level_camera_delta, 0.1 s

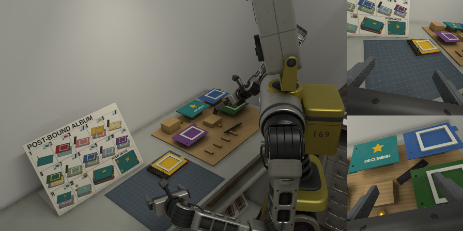R 190 878 1559, -56 64 53, 69 0 73, 105. L -105 847 900, -33 37 87, 94 0 35, 110. Base. Camera 973, -4 51 86, 100 8 0

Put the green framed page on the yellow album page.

R532498542500500500500 L500500500 B500500500
